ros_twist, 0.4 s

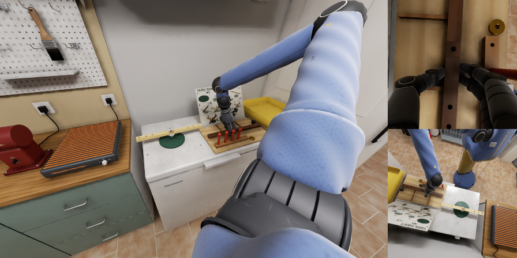R 416 -805 41, -16 -29 -94, -87 49 0, 27, tips 0 -27 177, 15 23 179, -15 24 179. Base. Head -49 35. Camera 111 -75 589, 54 -61 -58, -75 -66 0

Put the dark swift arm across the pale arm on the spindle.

twist: {linear: {x: 0.001, y: -0.002, z: 0.013}, angular: {x: 0.00, y: 0.00, z: 0.00}}
gripper: {position: 0.009}
thumb: {thumb_x: 0.000, thumb_y: 0.044, thumb_z: -0.017}
index: {index_x: 0.000, index_y: -0.032, index_z: -0.013}
middle: {middle_x: 0.000, middle_y: -0.034, middle_z: -0.013}
cmd_vel: {linear: {x: 0.000, y: 0.000}, angular: {z: 0.000}}
head: {pan: 0.00, tilt: 0.00}
